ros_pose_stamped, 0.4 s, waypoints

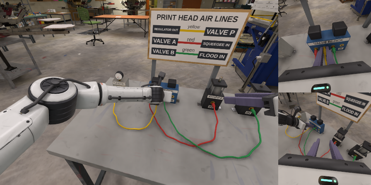R 524 -301 212, 75 34 -57, 42 -91 0, 43. L 722 -58 59, 78 -14 -60, -17 -99 0, 13. Base. Camera 153 8 494, 80 6 -59, 7 -100 0
right_pose: {position: {x: 0.5244, y: -0.3013, z: 0.2118}, orientation: {x: -0.865, y: -0.192, z: -0.453, w: 0.098}}
right_gripper: {position: 0.0429}
left_pose: {position: {x: 0.7221, y: -0.0575, z: 0.0593}, orientation: {x: 0.892, y: -0.077, z: 0.443, w: 0.040}}
left_gripper: {position: 0.0129}
base: {forward: 0.0000, left: 0.0000, turn_left: 0.000}

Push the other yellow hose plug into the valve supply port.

right_pose: {position: {x: 0.5271, y: -0.3022, z: 0.2097}, orientation: {x: -0.866, y: -0.192, z: -0.452, w: 0.099}}
left_pose: {position: {x: 0.7190, y: -0.0560, z: 0.0599}, orientation: {x: 0.886, y: -0.078, z: 0.456, w: 0.042}}
left_gripper: {position: 0.0000}
base: {forward: 0.0007, left: -0.0002, turn_left: -0.001}
